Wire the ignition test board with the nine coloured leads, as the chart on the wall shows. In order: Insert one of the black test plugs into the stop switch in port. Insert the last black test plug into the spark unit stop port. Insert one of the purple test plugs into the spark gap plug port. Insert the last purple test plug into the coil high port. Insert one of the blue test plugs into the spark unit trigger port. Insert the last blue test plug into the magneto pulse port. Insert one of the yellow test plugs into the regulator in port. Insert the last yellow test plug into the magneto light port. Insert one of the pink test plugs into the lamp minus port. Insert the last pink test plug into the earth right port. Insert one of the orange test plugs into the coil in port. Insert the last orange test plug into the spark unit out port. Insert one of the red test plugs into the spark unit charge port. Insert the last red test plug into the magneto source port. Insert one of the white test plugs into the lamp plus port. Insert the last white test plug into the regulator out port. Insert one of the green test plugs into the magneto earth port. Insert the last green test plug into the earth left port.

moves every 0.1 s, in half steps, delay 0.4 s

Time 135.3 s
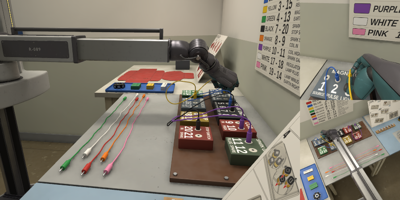C517 R574558477511583555595507470000t517536604i519559604m507534578r492529569l482531562e516517457

Rt500505498i501495497m500499497r500500497l501500499
Rt501510495i502491495
R499502498497500497500t502516490i503485490
Rt503521486i504481486m500500498r500500497l501500499
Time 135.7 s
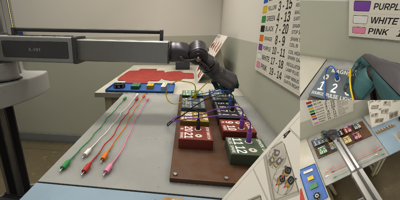C517 R574559476511583555595507470000t518536604i519559604m507534578r492529569l482531562e516518456

Rm500500497r500500496l501500498
R503504497499500498500t503522485m500500497r500500496l501500498
R503508497t502523484m500500497l501500498
R502510499r500500497
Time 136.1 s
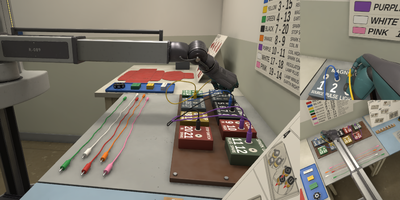C517 R574559476512584554595506470000t518536604i520557603m507533575r492529568l482531561e516518457

R504514498
R504512498
hold
hold
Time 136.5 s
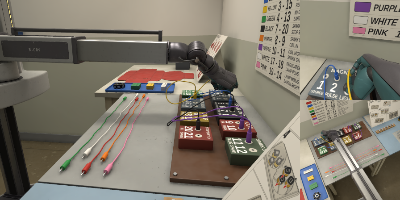C517 R574559476513584553595505470000t519536605i519556603m507533571r492529565l483531557e515518457

R505512498503500503500
R505516498505500506500
R505520496
R503522497
